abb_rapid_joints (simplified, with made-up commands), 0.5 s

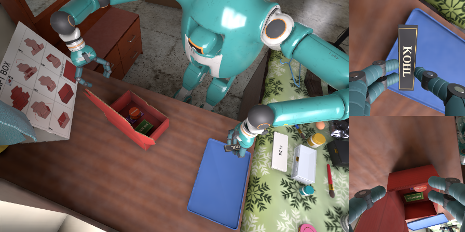R joints 69 65 -34 91 95 -91 -133, 530 -242 150, 0 37 -93, -99 15 6, 60, tips 0 -39 138, 12 38 139, -12 38 139. L joints 58 94 -51 125 86 -74 -85, 380 347 79, 2 -1 -100, 70 71 1, 20, tips 0 19 145, 12 -19 146, -12 -18 146. Torso joints 433. Base. Camera 782 309 796, -43 -27 -86, -62 78 6
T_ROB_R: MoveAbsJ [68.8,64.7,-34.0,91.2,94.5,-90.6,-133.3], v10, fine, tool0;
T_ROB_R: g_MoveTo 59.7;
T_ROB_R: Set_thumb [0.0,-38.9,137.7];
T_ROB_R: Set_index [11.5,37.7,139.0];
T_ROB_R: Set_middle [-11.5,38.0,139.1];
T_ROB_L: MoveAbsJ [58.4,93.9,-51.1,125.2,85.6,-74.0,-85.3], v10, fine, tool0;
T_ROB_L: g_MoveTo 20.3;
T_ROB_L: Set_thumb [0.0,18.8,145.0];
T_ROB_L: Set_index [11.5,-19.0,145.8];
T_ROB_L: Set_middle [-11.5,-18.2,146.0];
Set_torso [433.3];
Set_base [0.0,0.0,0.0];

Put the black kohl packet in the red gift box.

T_ROB_R: g_MoveTo 59.9;
T_ROB_R: Set_thumb [0.0,-39.6,137.5];
T_ROB_R: Set_index [11.5,37.9,138.9];
T_ROB_R: Set_middle [-11.5,38.1,139.1];
T_ROB_L: MoveAbsJ [70.1,77.7,-51.4,131.7,84.1,-88.6,-37.1], v300, fine, tool0;
T_ROB_L: g_MoveTo 5.6;
T_ROB_L: Set_thumb [0.0,8.2,141.5];
T_ROB_L: Set_index [11.5,-12.1,143.8];
T_ROB_L: Set_middle [-11.5,-10.1,143.4];
Set_base [0.0,-0.2,0.0];
